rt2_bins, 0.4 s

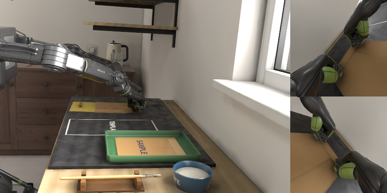R 676 -98 5, 14 5 -99, 89 43 15, 0, tips 37 66 100, 21 42 63, 5 40 64, -10 38 59, -22 37 55. L 684 45 7, 13 -6 -99, -86 49 -15, 0, tips 31 -65 103, 21 -42 63, 5 -40 64, -10 -38 59, -22 -37 55. Base. Camera 472 -1478 413, 17 96 -22, 99 -16 6

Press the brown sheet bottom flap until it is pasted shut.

0 128 128 128 128 128 128 255 124 127 129 128 128 128 128 128 128 128 128 128 128 128 128 128 116 128 128 128 128 255 131 127 127 128 128 128 128 128 128 128 128 128 128 128 128 128 128 128
